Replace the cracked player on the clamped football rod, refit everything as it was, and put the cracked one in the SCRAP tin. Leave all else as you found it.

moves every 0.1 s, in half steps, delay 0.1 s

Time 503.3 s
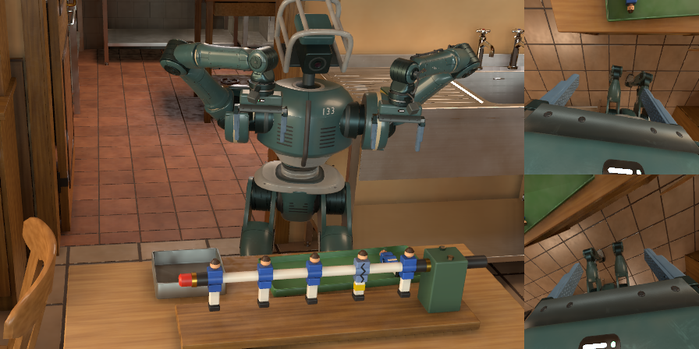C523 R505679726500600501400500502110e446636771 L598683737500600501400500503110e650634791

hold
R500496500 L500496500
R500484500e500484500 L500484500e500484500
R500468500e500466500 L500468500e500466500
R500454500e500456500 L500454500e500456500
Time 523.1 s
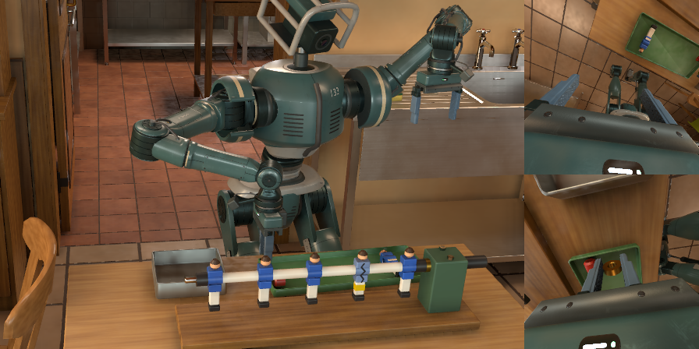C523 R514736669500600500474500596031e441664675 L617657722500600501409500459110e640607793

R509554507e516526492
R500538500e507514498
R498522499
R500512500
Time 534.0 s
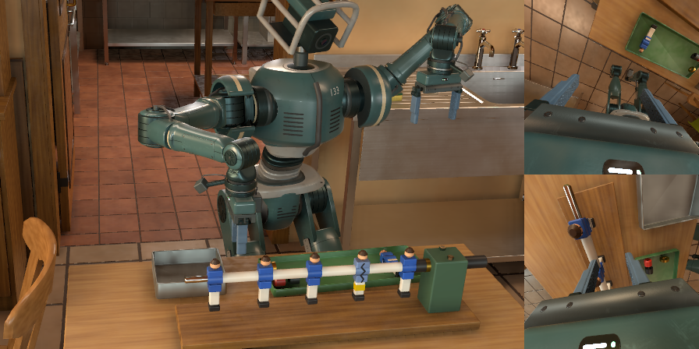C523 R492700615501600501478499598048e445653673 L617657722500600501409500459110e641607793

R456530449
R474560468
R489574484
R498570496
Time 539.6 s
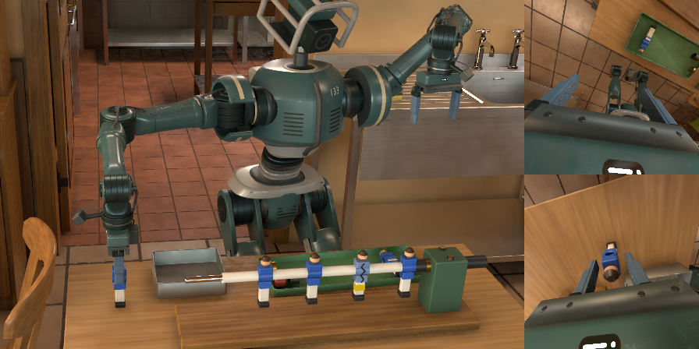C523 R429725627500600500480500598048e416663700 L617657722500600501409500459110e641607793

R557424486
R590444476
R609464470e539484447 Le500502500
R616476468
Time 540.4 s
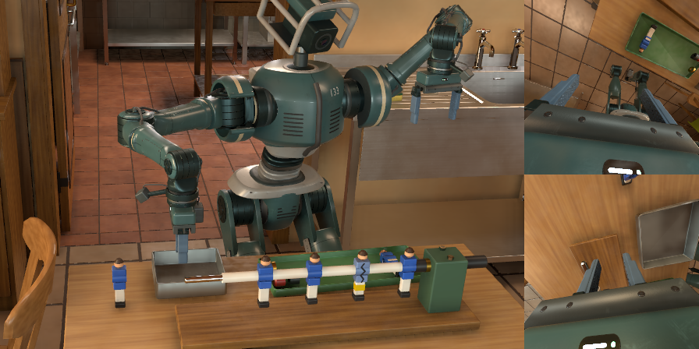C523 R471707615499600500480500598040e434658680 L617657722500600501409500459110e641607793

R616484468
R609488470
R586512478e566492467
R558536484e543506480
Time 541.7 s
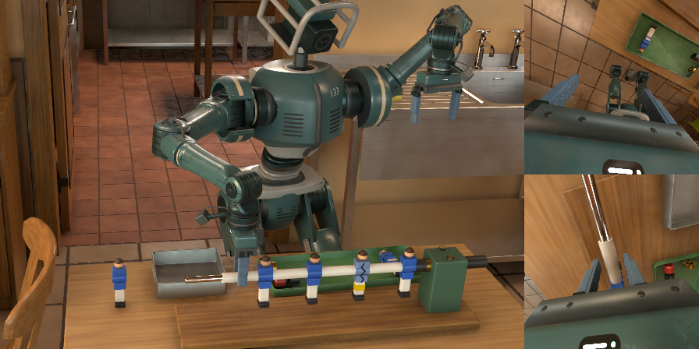C523 R497716608500600500480500598040e453659669 L617657722500600501409500459110e641607793

hold
hold
hold
hold
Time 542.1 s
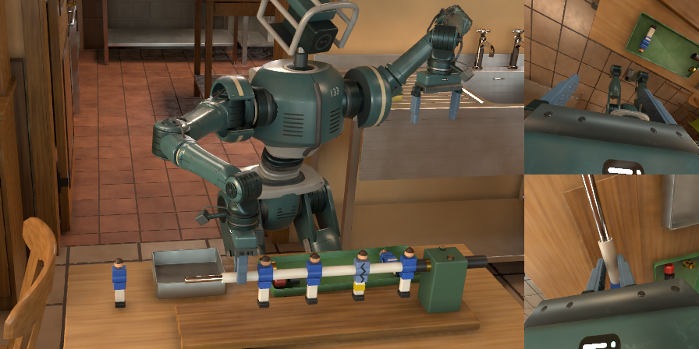C523 R497716608500600500480500598021e453659669 L617657722500600501409500459110e641607793

hold
R491500498
R474500495
R447500490
R421500484
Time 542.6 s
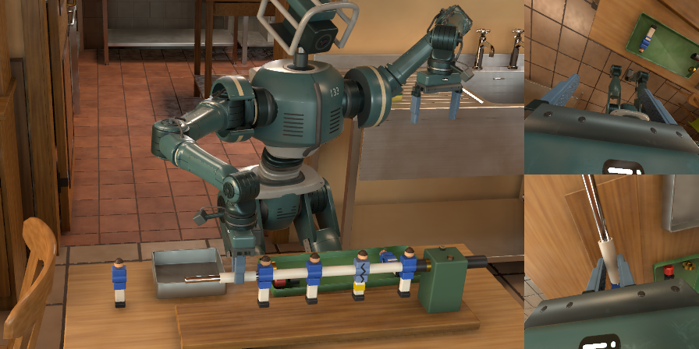C523 R494716607500600500480500598021e450659670 L617657722500600501409500459110e641607793

R403500481
R395500479
R393500478
R393500478
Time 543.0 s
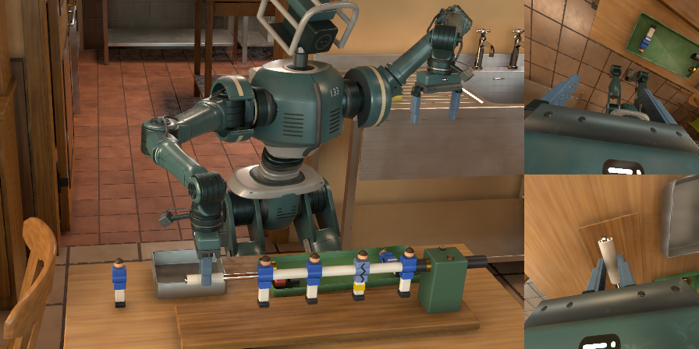C523 R473716603500600500480500598021e444660673 L617657722500600501409500459110e641607793

R401500484
R414500497
R438502528
R473502565
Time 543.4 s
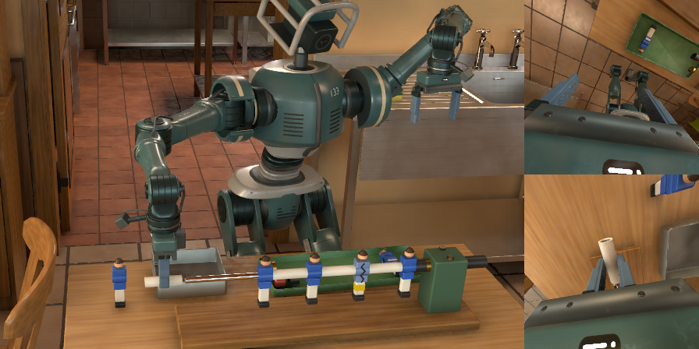C523 R453716601500600500480500598021e438661677 L617657722500600501409500459110e641607793

R512506590
R552512596500498500500
R582516591
R598520583503498500500
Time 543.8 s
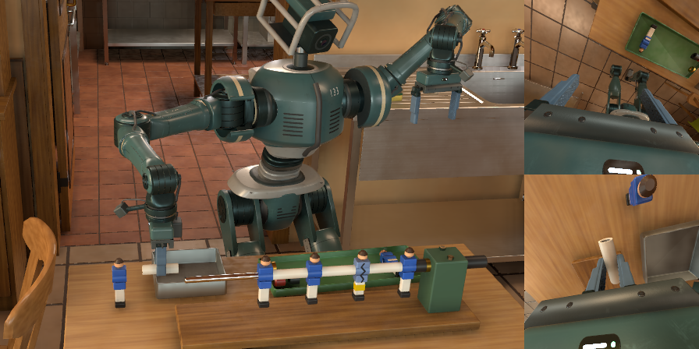C523 R458718620499600499479501598021e425662689 L617657722500600501409500459110e641607793

R603520577e499496502 Le500500500
R605522574501498498500
R607520575501496498500
R605522576
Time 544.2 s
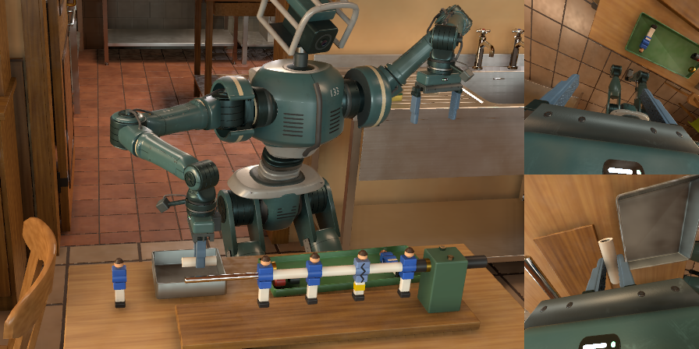C523 R479722636499600499477500597021e426662688 L617657722500600501409500459110e641607793

R604520575501498498500
R603520572
R602520574501498498500e549502457
R602520574e562500452
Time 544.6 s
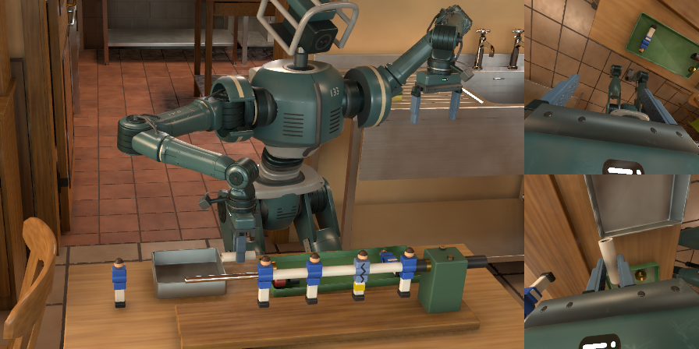C523 R501727652499600500476500597021e434663680 L617657722500600501409500459110e641607793

R602520574501498498500e569506453
R601520573501496498500e579512453
R588528566e580512458
R569542551
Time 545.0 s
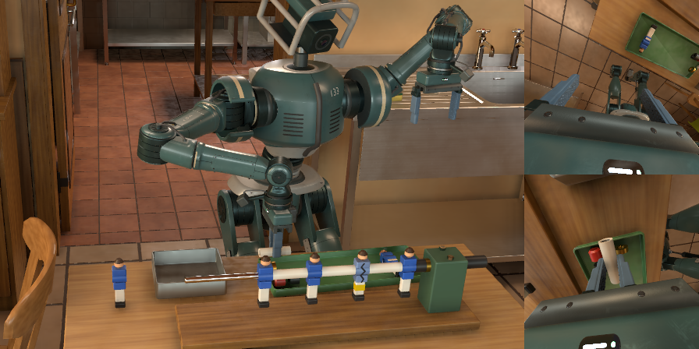C523 R523731668500600500474500596021e451665670 L617657722500600501409500459110e640608793

R544552531
R519558515
R505550504
R500532500
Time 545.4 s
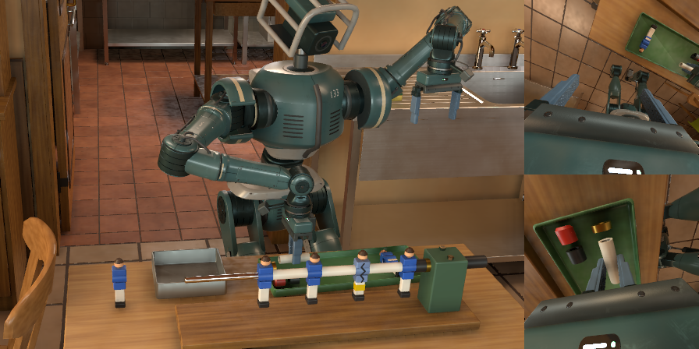C523 R530742674500600500474499596021e458670667 L617657722500600501409500459110e640608793

R500516500
R501508498
R501506498
hold
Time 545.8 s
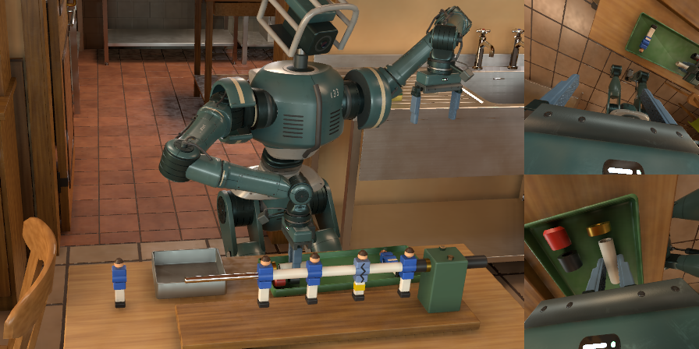C523 R531746674500600500474500597021e458671667 L617657722500600501409500459110e640608793

hold
R498502499
R498500499
hold
R500500500500500500513
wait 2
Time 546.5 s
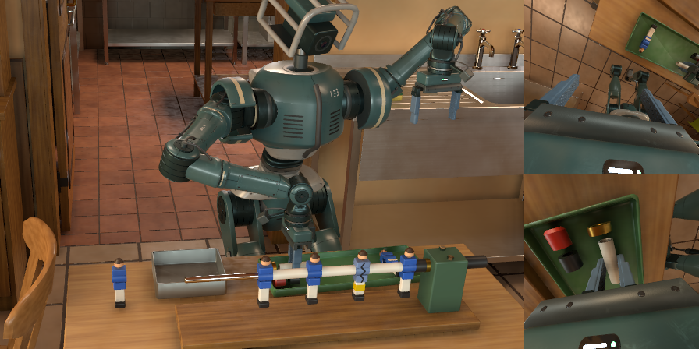C523 R531746674500600500474500596030e458671667 L617657722500600501409500459110e640608793

hold
hold
hold
R500484500500500500506
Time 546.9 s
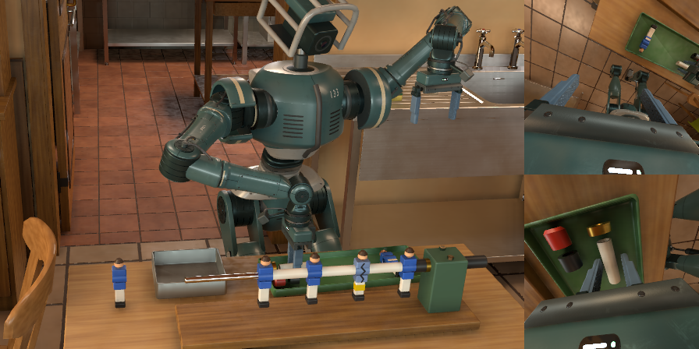C523 R531746674500600500474500596034e458671667 L617657722500600501409500459110e640608793

R498464499
R497432490
R493410479500500500508
R484406452
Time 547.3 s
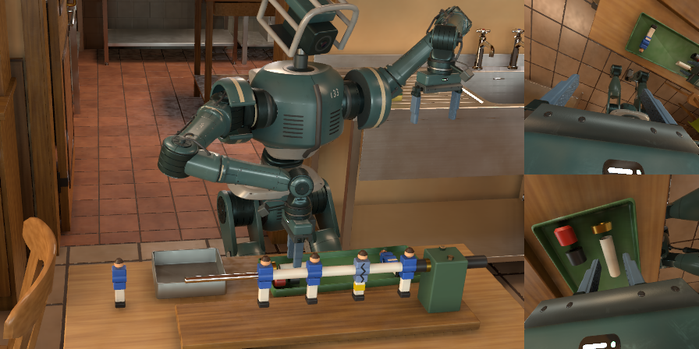C523 R530735673500600500474500597044e456666668 L617657722500600501409500459110e640608793

R475416425500502500500
R469428406
R467438399500504500500
R467442396
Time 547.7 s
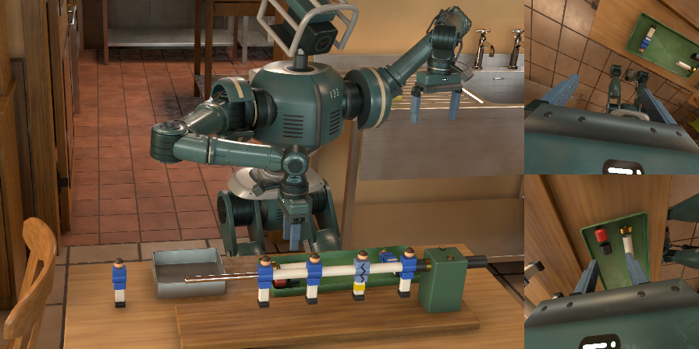C523 R525718656500600500475500597048e450660670 L617657722500600501409500459110e640608793

R467442396499502502500e506476499
R467442396499502502500e512474497
R467442396499504502500e523474493
R468448397
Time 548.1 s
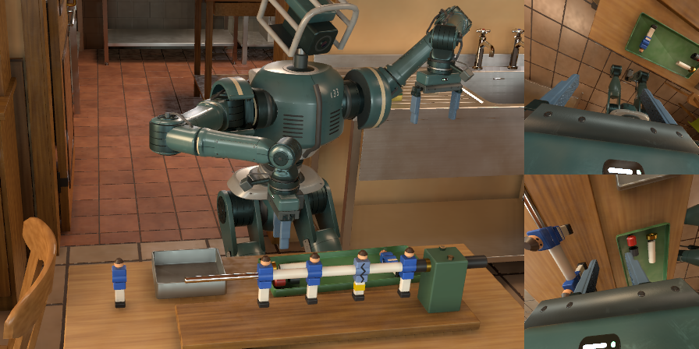C523 R518705633500600501477500597048e453654669 L617657722500600501409500459110e640608793

R469462400499504502500
R472496418
R481532440
R490562464
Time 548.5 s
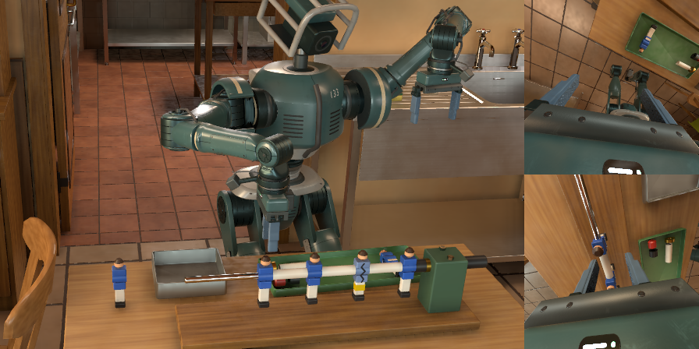C523 R512700614500600501479499598048e460654667 L617657722500600501409500459110e640608793

R497574485
R498570496
R498554499
R500532500
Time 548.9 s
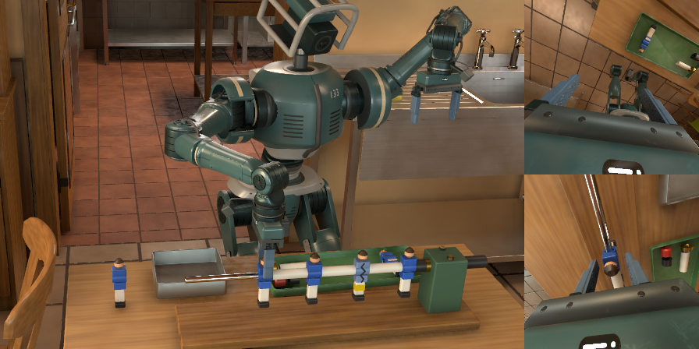C523 R511715611499600500479499598048e460660666 L617657722500600501409500459110e640608793

R500516500
hold
hold
hold
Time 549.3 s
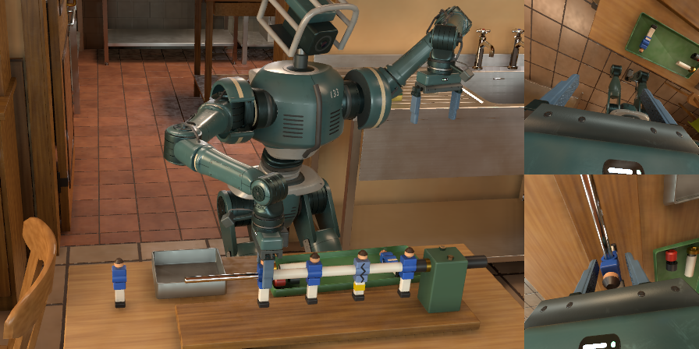C523 R511718611499600500479500598048e460661666 L617657722500600501409500459110e640608793

R503498500
R504500501498502499460
R503500500498502499460
R500500500500500500460
R500500500500500500467
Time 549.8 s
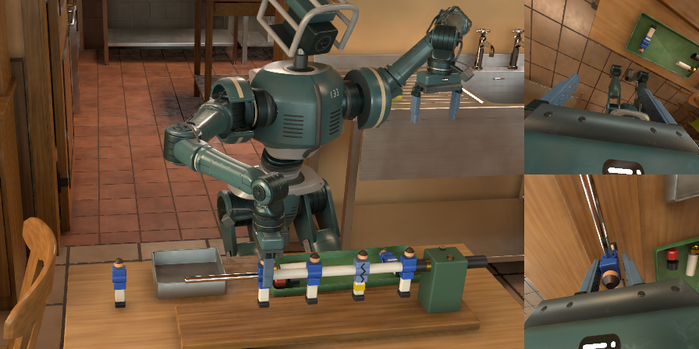C523 R511718611500600499480500598028e460661666 L617657722500600501409500459110e640608793

hold
hold
R497500500
R482500497
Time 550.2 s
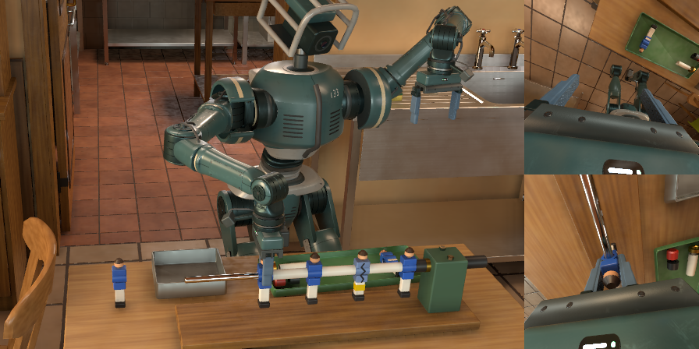C523 R511718611500600499480501598024e460661666 L617657722500600501409500459110e640608793

R463500492
R433500486
R408500482
R395500479
